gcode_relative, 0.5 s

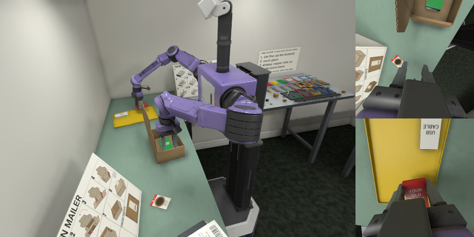R 499 -539 873, 9 3 -100, 37 -93 1, 57. L 377 195 1011, 3 0 -100, -99 -11 -3, 40. Base. Camera 450 881 1555, -15 -85 -51, -97 22 -7

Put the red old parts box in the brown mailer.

T1 G91 G1 X-46.4 Y104.8 Z16.9 A0.2 B0.2 C15.0 S54.7
